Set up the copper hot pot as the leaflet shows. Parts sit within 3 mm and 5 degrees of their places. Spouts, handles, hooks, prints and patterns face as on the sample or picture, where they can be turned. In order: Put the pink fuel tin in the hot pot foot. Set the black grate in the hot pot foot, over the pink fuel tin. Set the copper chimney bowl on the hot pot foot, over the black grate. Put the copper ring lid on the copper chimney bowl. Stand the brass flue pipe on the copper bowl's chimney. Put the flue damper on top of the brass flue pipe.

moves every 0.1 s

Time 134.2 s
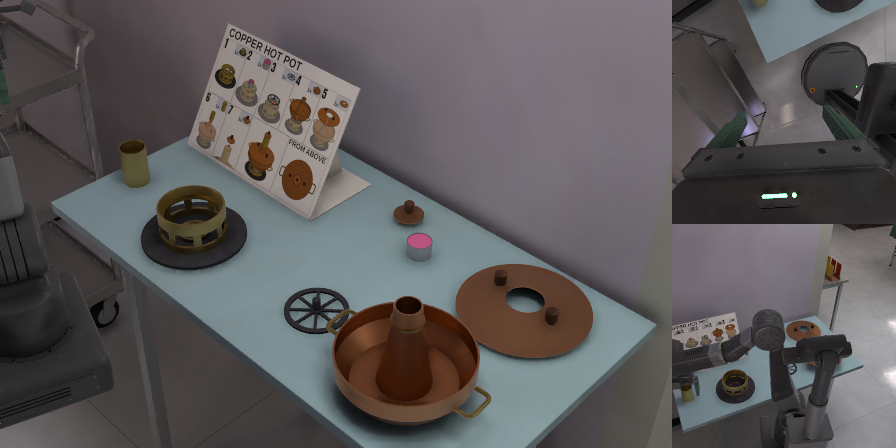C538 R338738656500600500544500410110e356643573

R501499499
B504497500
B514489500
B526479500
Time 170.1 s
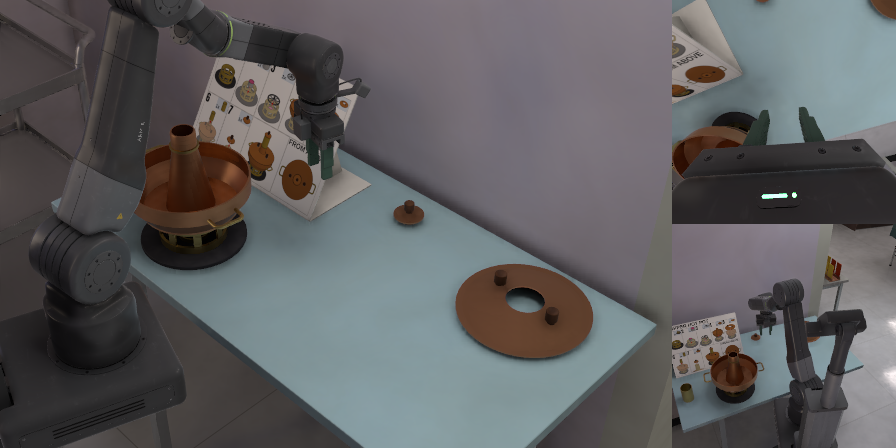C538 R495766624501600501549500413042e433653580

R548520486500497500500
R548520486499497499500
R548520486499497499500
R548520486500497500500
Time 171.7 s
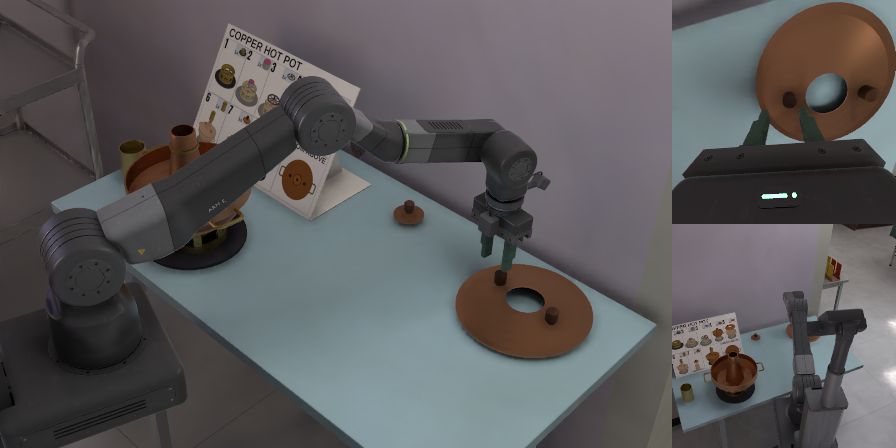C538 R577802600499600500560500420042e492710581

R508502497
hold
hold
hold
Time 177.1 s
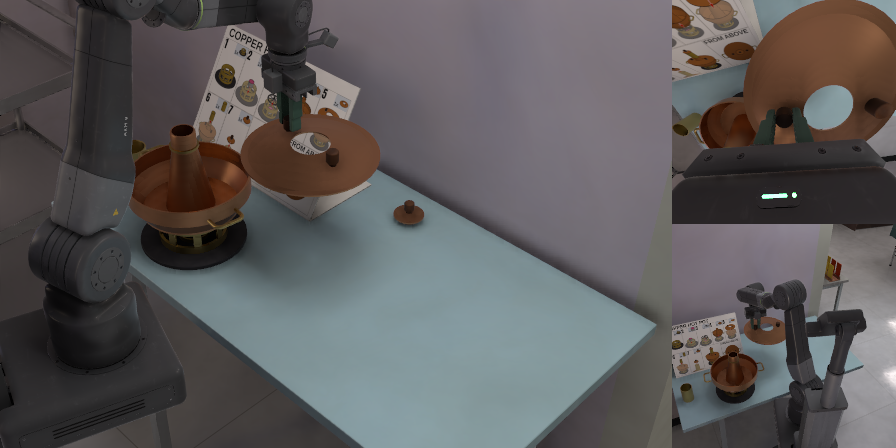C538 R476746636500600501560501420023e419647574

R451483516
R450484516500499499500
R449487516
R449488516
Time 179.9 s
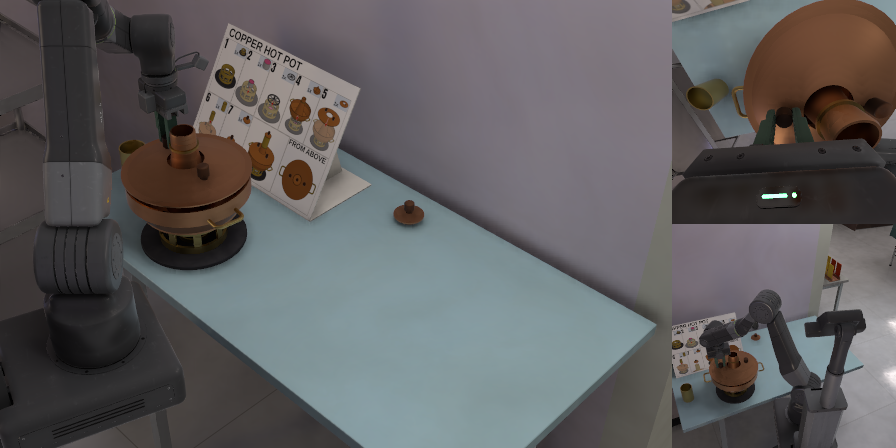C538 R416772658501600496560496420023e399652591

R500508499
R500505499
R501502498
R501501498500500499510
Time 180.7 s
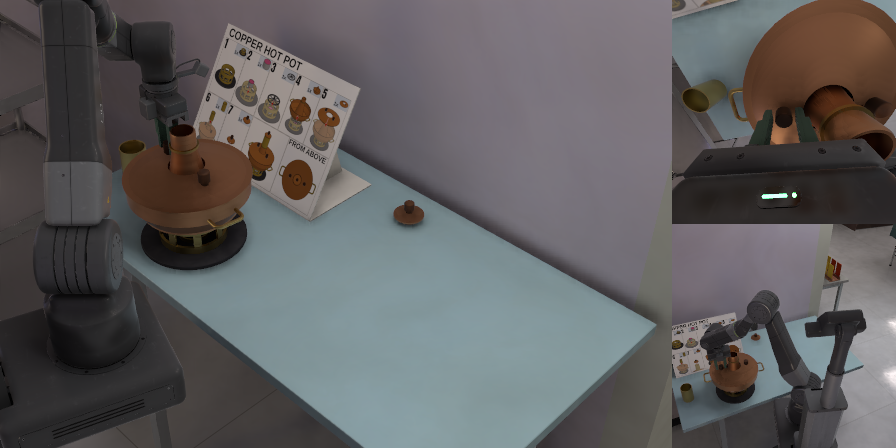C538 R416775658501600496560496420031e399653593

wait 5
R501500499
hold
hold
hold
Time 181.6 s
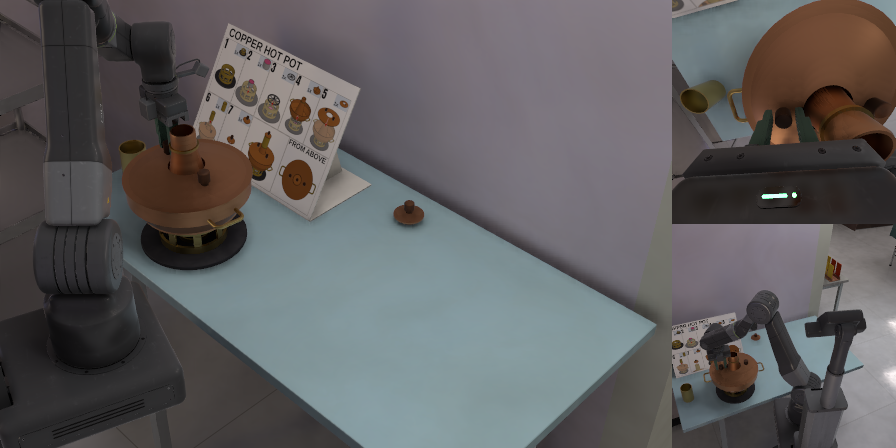C538 R416775658502600496560496420031e399653594

R501493498
R501485499
R500473499
R497464502500501500500
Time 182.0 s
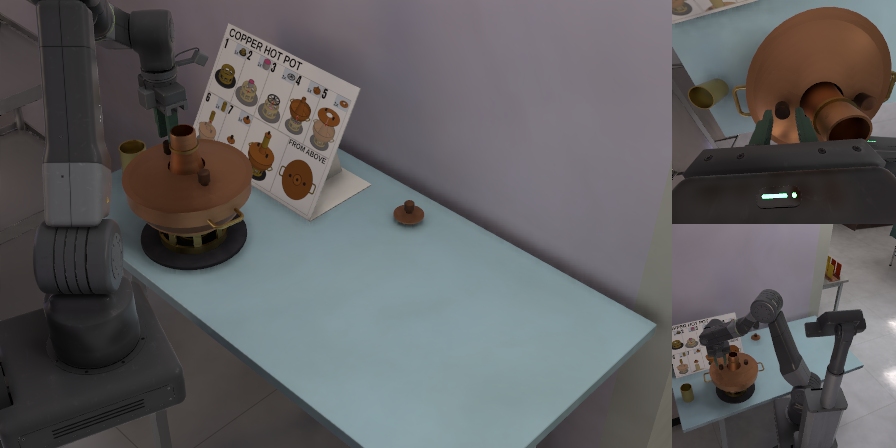C538 R416766658502600496560496420031e399651590

R490464513500502500500
R481473524500503500540
R475491533501504500540
R472507536501505501540
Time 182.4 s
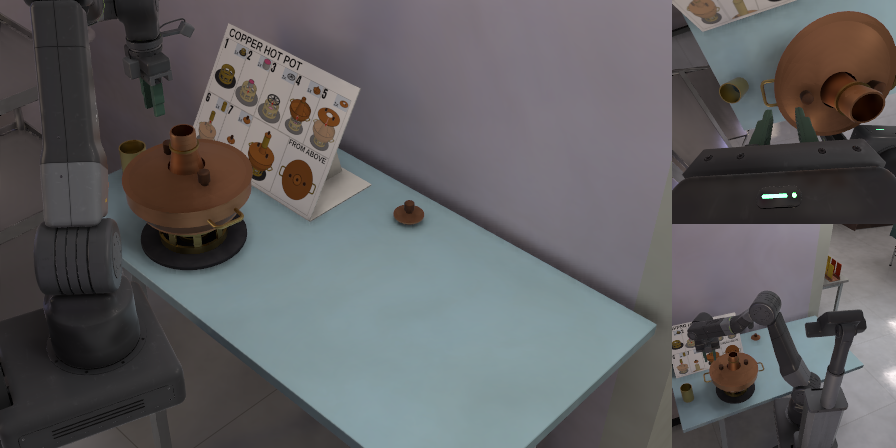C538 R408758669502600497556496417031e396651590

R472519535501505501540
R474524533502505501540
R476528531502505501530
R477532530502504500500
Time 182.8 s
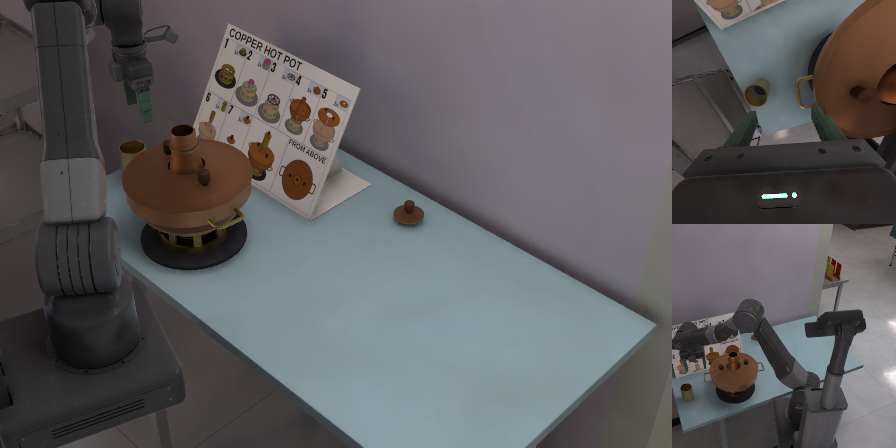C538 R397770684501600498549498413078e391661605

R479536528502504500500
R481537524501504501500
R485538519501503501500
R489536514
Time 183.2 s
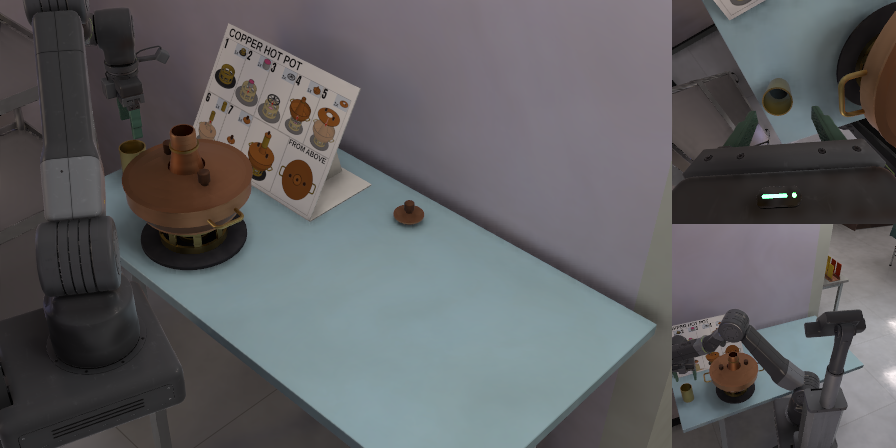C538 R389786695500600499545499411078e386673618

R494527507501501500500
R497517502
R500508499
hold
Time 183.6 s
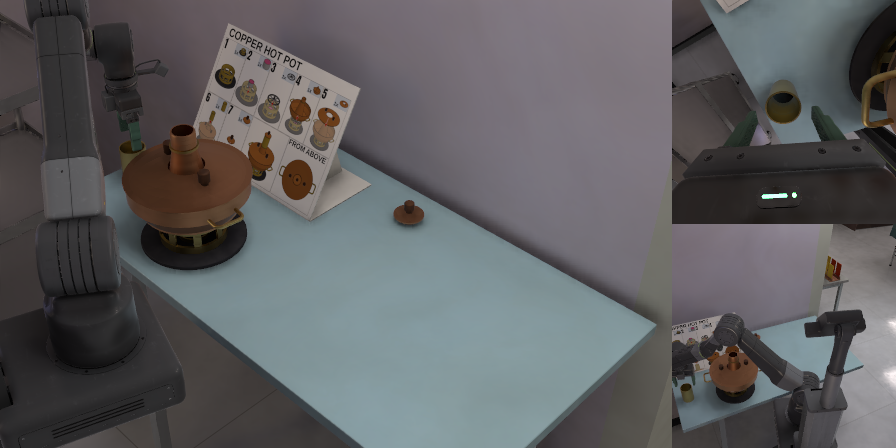C538 R388793696500600499544499410078e384678622

hold
hold
R500504500
R500511500501500501500
R500520500
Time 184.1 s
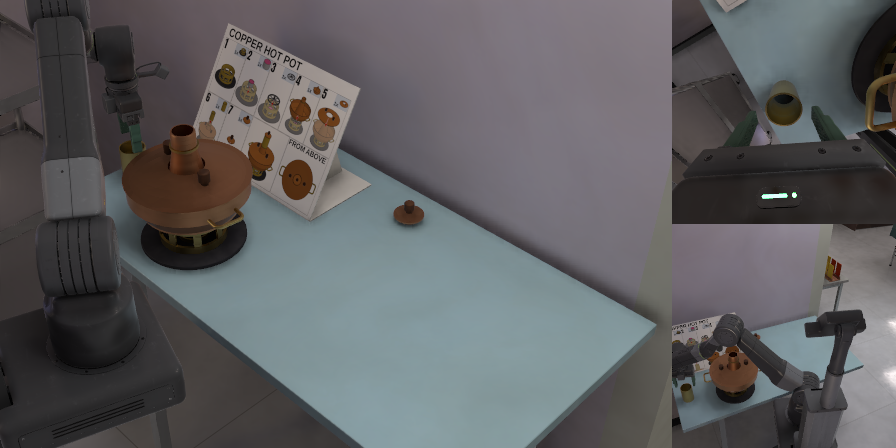C538 R388796696500600500544500410078e384679623

R500525499
R500521499
R500513499
R500505499
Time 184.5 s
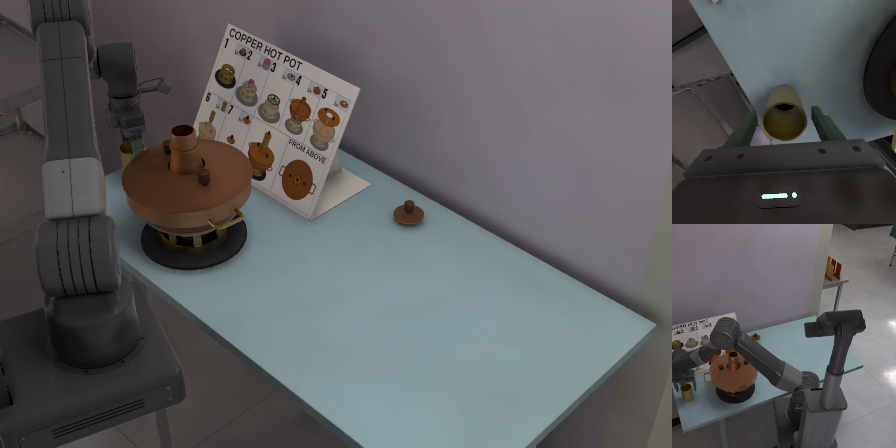C538 R388804696499600500544500410078e384683627

hold
hold
R500499499500500500460
R500499499500500500460
R500499499500500500460
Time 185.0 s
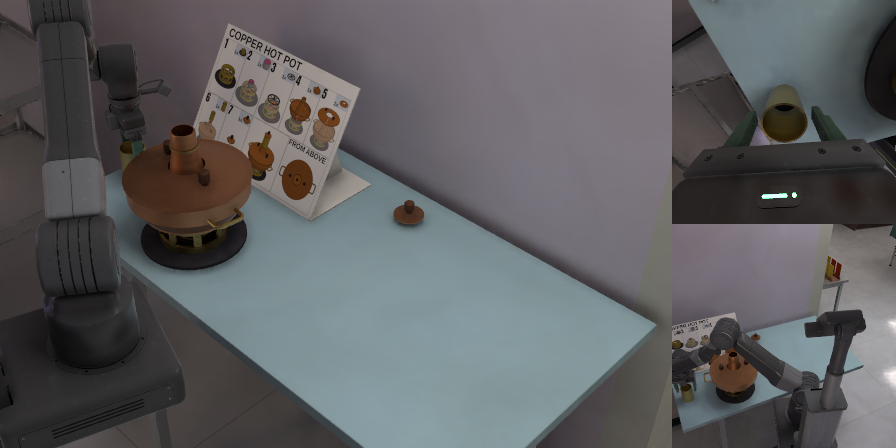C538 R388805696499600500544500410072e384684627

R501499499501500500460
R501499500501500500490
R500500500500500500490
R500496499500500500490
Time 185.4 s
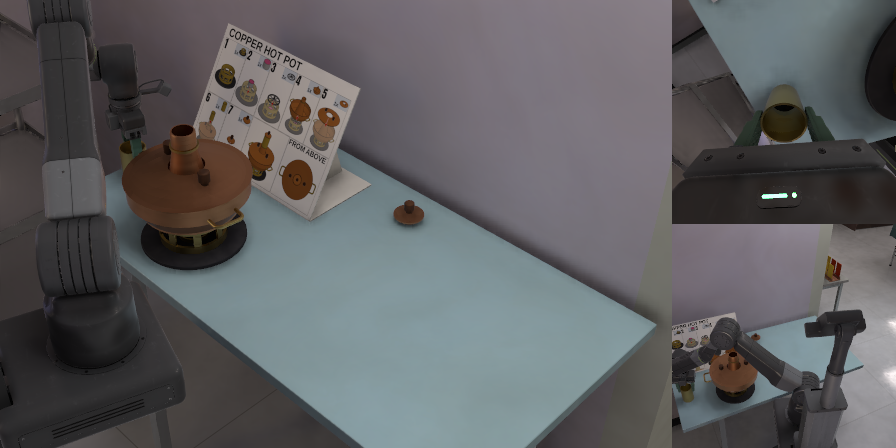C538 R388805696499600500544501410059e384684627

R500489499
R501475499
R502461498
R503451495
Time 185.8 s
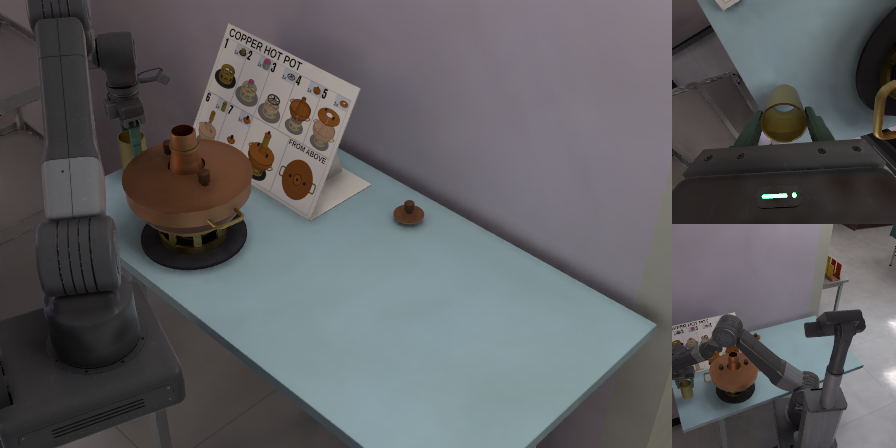C538 R388795696499600501544501410059e384678623

R504447493
R506446490
R509446488
R512448484
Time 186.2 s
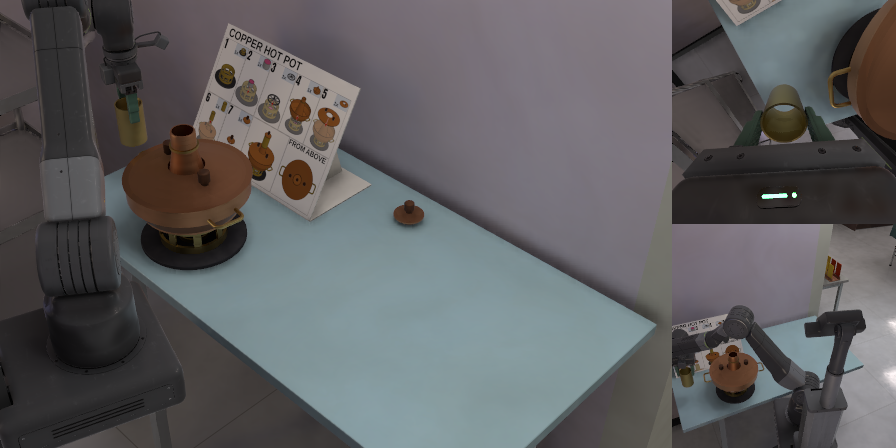C538 R391772692499600501544501410059e387666611

R514450481
R516452478
R519455475
R521458472499500499500
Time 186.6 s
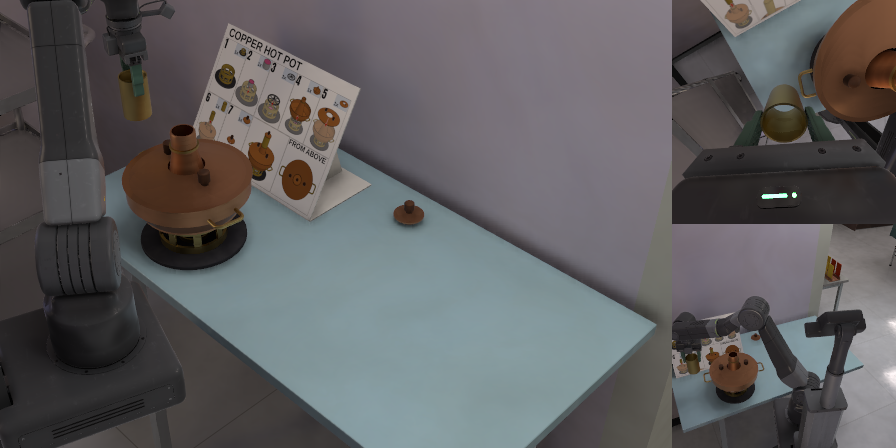C538 R397752683499600501544501410059e392656597

R524462469
R526467465
R528471462
R529477460
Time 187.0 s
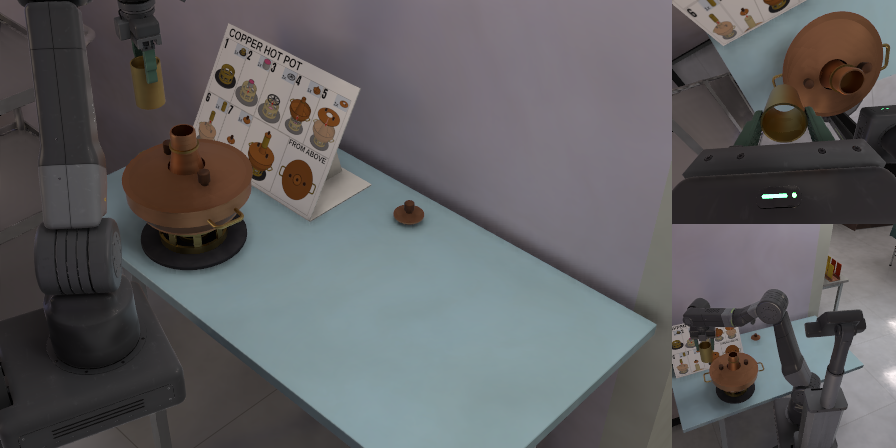C538 R408737668500600500544500410059e397647581

R531484458
R532492459
R530500460
R524505467
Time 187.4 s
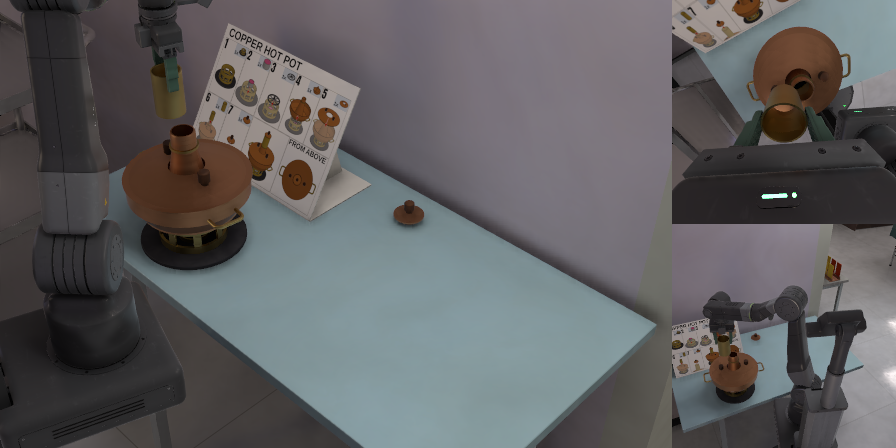C538 R421734651500600501544501410059e400642566

R517505477
R509504488
R504501495
hold
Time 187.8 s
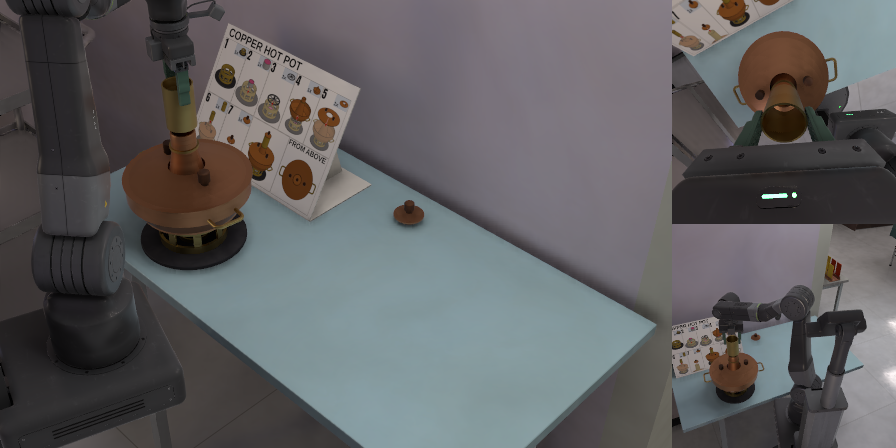C538 R426736644500600500544500410059e401642562

R500499499
hold
R499503499
R499509500500500501500
R499515500
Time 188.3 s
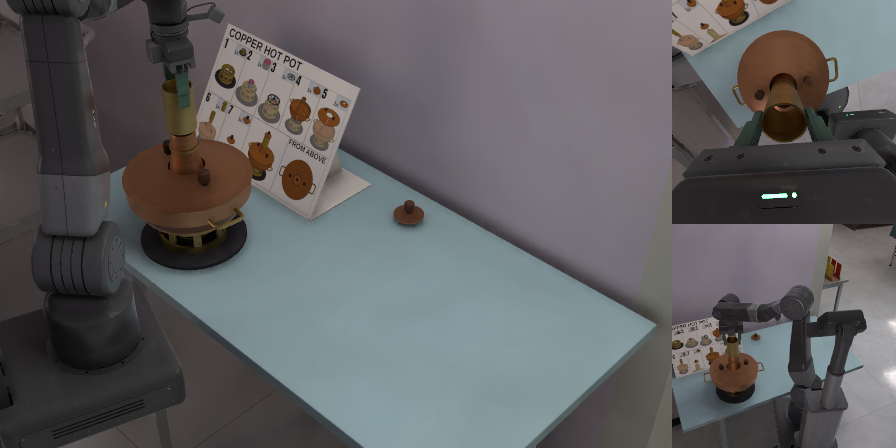C538 R426738644500600500544500410059e401642563

R500519500
R500518499
R500513499
R500508499
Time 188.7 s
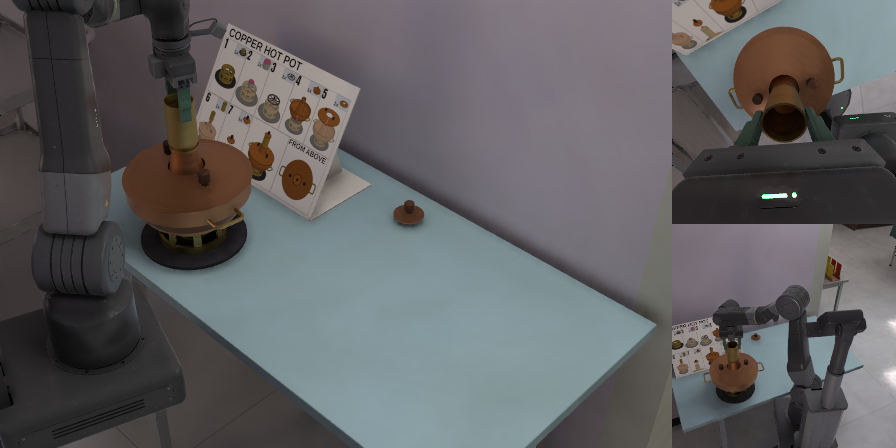C538 R426745645499600500544500410059e401643567

R500504499
R500501499500500500514
R500500499
hold
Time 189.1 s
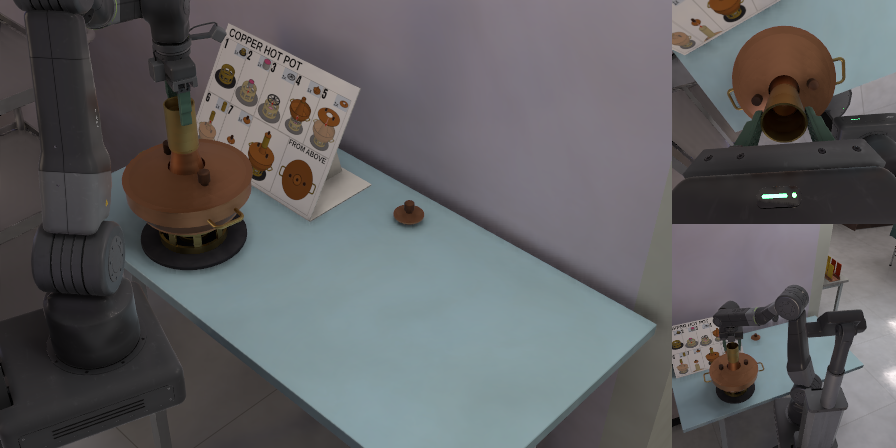C538 R426746645499600500544500410059e401643567

hold
hold
hold
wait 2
R501493499
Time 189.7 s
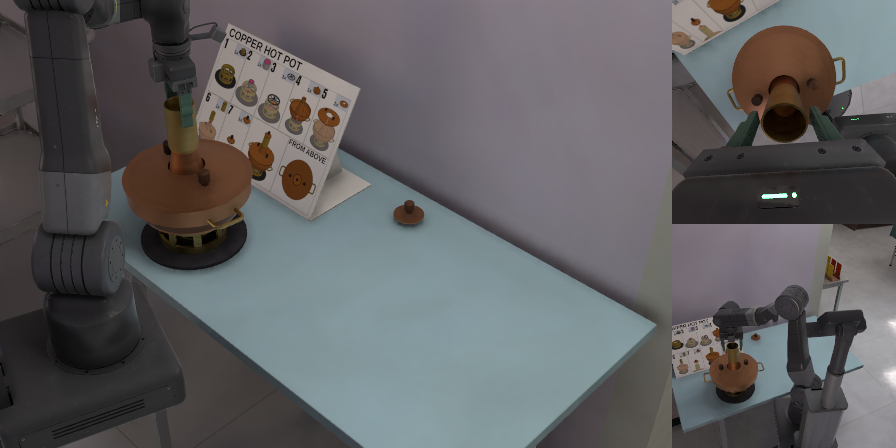C538 R426746645499600500544500410073e401643567

R501483499
R500470499
R503461499
R519471501
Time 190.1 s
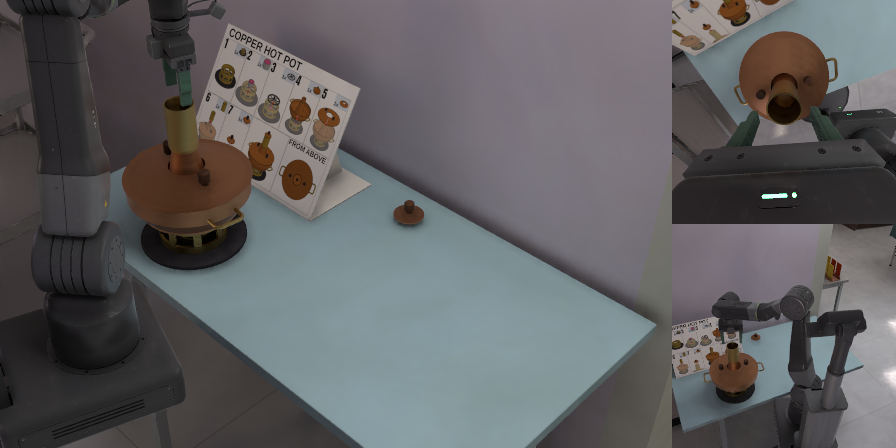C538 R427733645499600500545500410073e401642562

R537488504500500500469
R548503507
R551512507
R551517507
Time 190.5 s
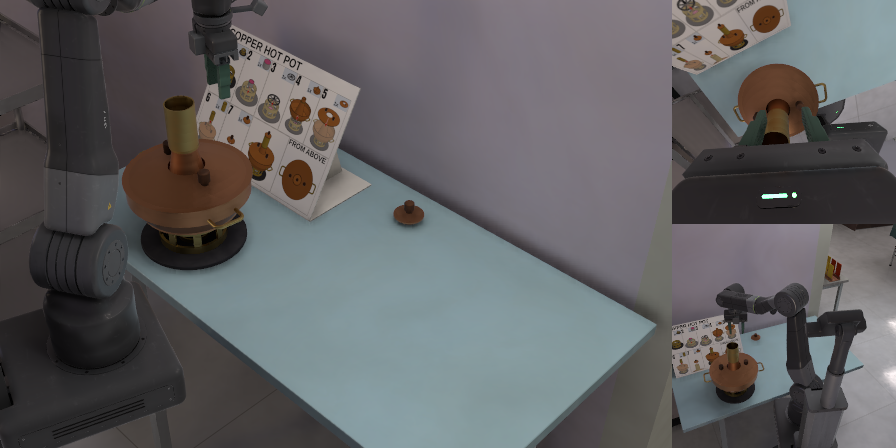C538 R447735647499600500544500410042e407644569

R550518506
R549520506
R548521506
R547522506
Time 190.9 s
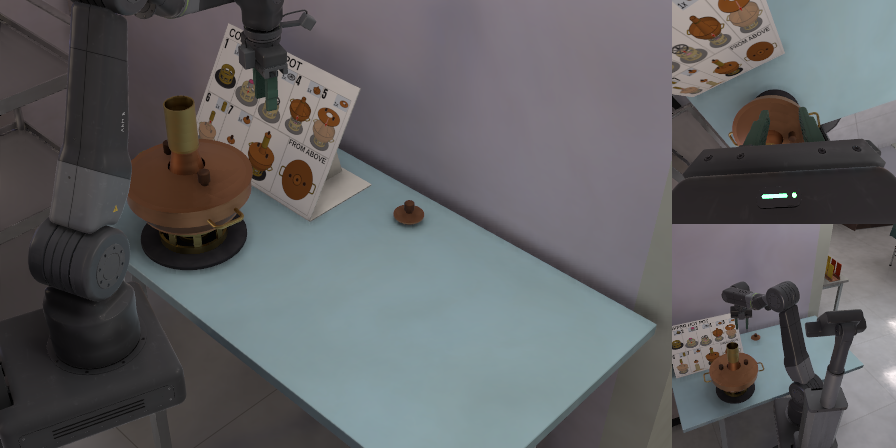C538 R469744650499600500544500410042e417649581

R547523506
R546525506
R546526506
R545526505
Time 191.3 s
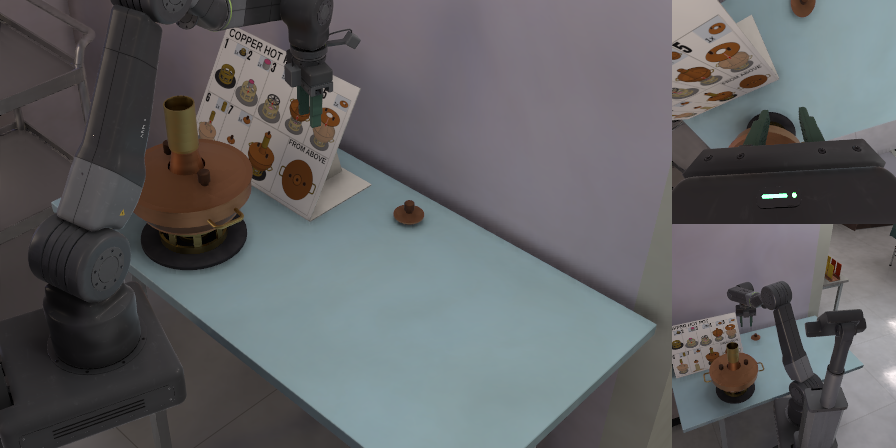C538 R490756653499600500544500410042e430657591

R544527505
R542529505
R541530505
R541531505
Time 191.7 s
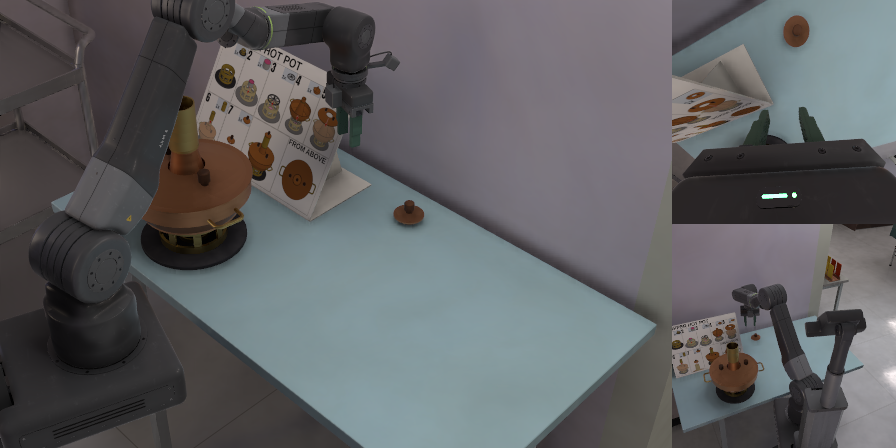C538 R508769656499600500544500410042e444669600

R540533505
R538535505
R537536505
R535538504
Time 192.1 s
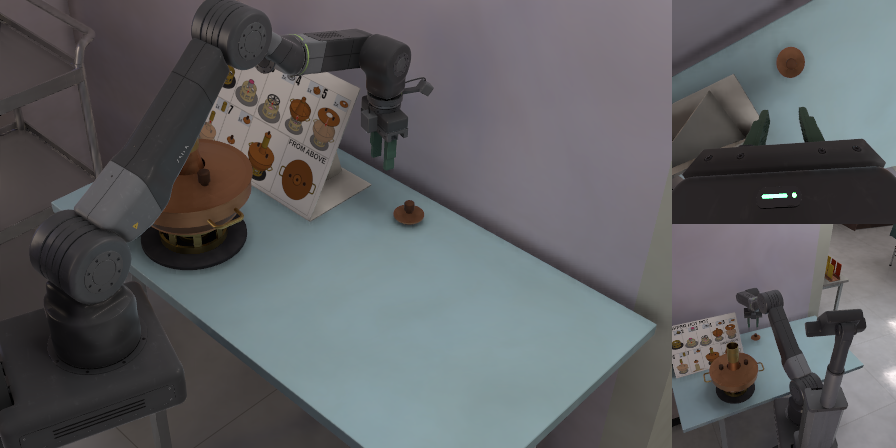C538 R525785658499600500544500410042e457685607

R533540504
R528540504
R523537503
R516527501
